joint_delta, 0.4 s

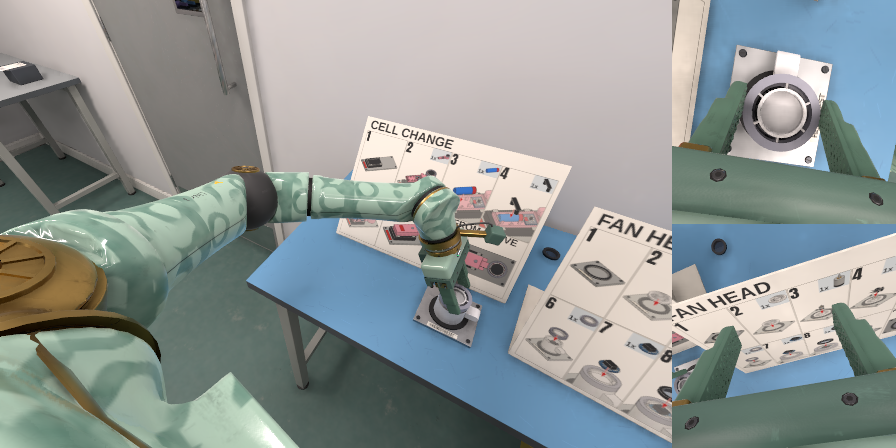R joints 118 34 -103 85 -119 86 26, 634 -194 341, 46 1 -89, 1 -100 0, 74. L joints 69 31 -77 82 -116 72 -58, 540 85 75, 7 -47 -88, -99 -14 0, 58. Torso joints 324. Base. Head 40 44. Camera 134 53 584, 55 46 -69, 64 -77 0

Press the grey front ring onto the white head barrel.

R499498500496501499498500 L488494498484500486493487 B500500500
